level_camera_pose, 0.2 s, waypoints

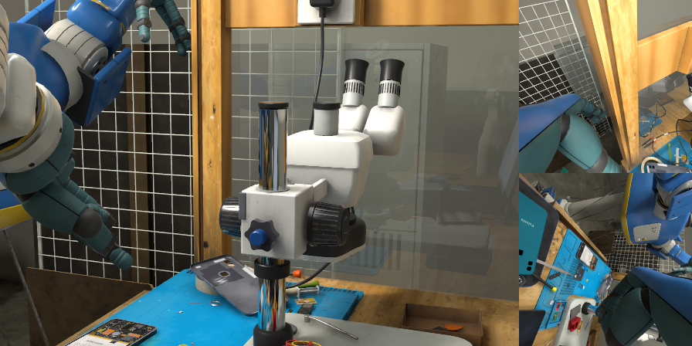R -113 160 527, 64 73 25, -44 8 90, 0, tips 21 44 80, 18 48 125, 6 44 74. L -146 -27 1059, 34 90 -28, -43 -11 -90, 96, tips 15 12 123, 21 -106 124, 4 -106 125. Camera 1114, 0 17 99, 100 0 0
R472540382564573525456508590000t500500500i500500500m500500500 L463493515534590472457489410096t500500500i500500500m500500500

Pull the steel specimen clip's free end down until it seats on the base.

R473541380553581523473490596000t500501500i500501500 L464493515534590472457489410096
